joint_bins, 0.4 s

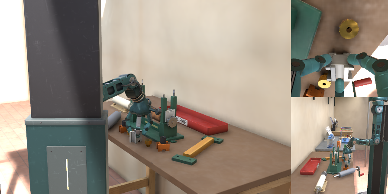R joints 42 -7 105 -12 -62 -153, 318 -219 45, 6 7 -100, -42 90 4, 45, tips 0 -25 152, 22 12 152, -36 21 154. Torso joints 782. Base. Camera -1206 -201 574, 97 -3 -24, -3 -100 1

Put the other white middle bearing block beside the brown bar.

131 128 138 131 119 123 77 128 128 128 128 128 128 128 128 128 128 128 128 128
